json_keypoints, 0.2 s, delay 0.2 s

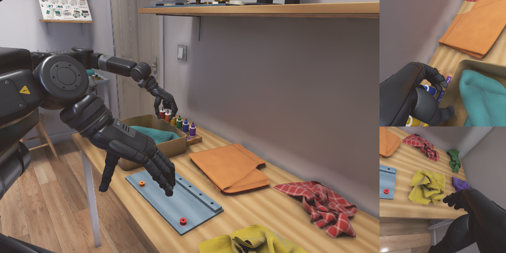R 421 -326 271, 0 0 -100, 100 0 0, 96, tips 15 -12 123, 21 106 124, 4 106 125, -13 107 122, -28 104 102. L 508 370 148, 0 0 -100, -99 13 0, 36, tips 15 -21 125, 23 -73 125, 7 -72 125, -10 -40 66, -21 -39 60. Base. Camera 456 -741 559, 14 91 -38, 99 -14 3
{"right": {"points": [421.1, -326.1, 390.8, 362.8, -326.2, 270.9, 478.8, -326.3, 270.7], "thumb": [14.9, -12.0, 123.1], "index": [21.1, 105.6, 124.2], "middle": [3.9, 106.3, 125.3], "ring": [-12.5, 106.7, 121.6], "little": [-28.2, 104.4, 102.2]}, "left": {"points": [507.8, 370.0, 268.3, 479.9, 374.0, 148.3, 535.6, 366.9, 148.3], "thumb": [15.2, -21.4, 124.5], "index": [23.3, -72.6, 125.4], "middle": [6.6, -72.5, 125.5], "ring": [-9.7, -40.1, 65.8], "little": [-21.2, -39.3, 59.8]}, "base": [0.0, 0.0, 0.000]}

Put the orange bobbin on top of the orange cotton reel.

{"right": {"points": [420.9, -326.4, 390.7, 362.7, -326.4, 270.8, 478.7, -326.5, 270.6]}, "left": {"points": [477.4, 267.8, 256.7, 449.3, 270.6, 136.8, 505.3, 264.2, 136.7], "thumb": [15.3, -20.8, 124.5], "index": [23.3, -72.5, 125.4], "middle": [6.5, -72.5, 125.4], "ring": [-9.7, -40.3, 65.6], "little": [-21.5, -39.7, 59.1]}, "base": [-0.1, 0.0, 0.000]}
